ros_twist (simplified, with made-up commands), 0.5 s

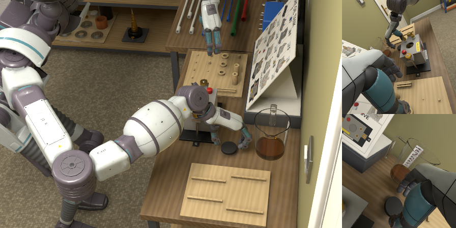R 791 -187 899, 0 1 -100, 100 8 1, 61, tips 21 17 153, 30 99 154, 6 98 154. L 672 185 1030, 0 1 -100, -41 91 1, 64, tips 21 -16 153, 34 -100 155, 9 -100 155. Base. Camera 934 -1412 2238, -19 69 -70, 98 20 -7

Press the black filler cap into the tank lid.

right_twist: {linear: {x: 0.000, y: 0.000, z: -0.040}, angular: {x: -0.01, y: 0.00, z: 0.00}}
right_gripper: {position: 0.061}
right_thumb: {thumb_x: 0.000, thumb_y: 0.000, thumb_z: 0.000}
right_index: {index_x: 0.000, index_y: 0.000, index_z: 0.000}
right_middle: {middle_x: 0.000, middle_y: 0.000, middle_z: 0.000}
left_twist: {linear: {x: 0.000, y: 0.000, z: 0.000}, angular: {x: 0.00, y: 0.00, z: 0.00}}
left_gripper: {position: 0.064}
left_thumb: {thumb_x: 0.000, thumb_y: 0.000, thumb_z: 0.000}
left_index: {index_x: 0.000, index_y: 0.000, index_z: 0.000}
left_middle: {middle_x: 0.000, middle_y: 0.000, middle_z: 0.000}
cmd_vel: {linear: {x: 0.000, y: 0.000}, angular: {z: 0.000}}
